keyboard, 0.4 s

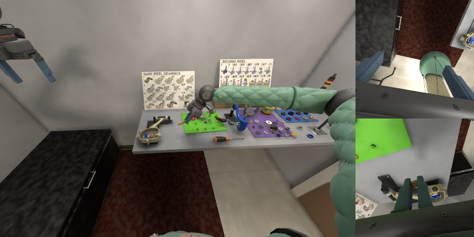R 56 501 553, -47 88 -2, 5 0 -100, 11. L -535 189 439, 0 100 0, 100 0 7, 110. Base. Head -4 41. Camera 1422, 0 66 75, 100 0 0

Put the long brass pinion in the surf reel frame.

R> a61 f23 s42 k1 q1 j19 x11
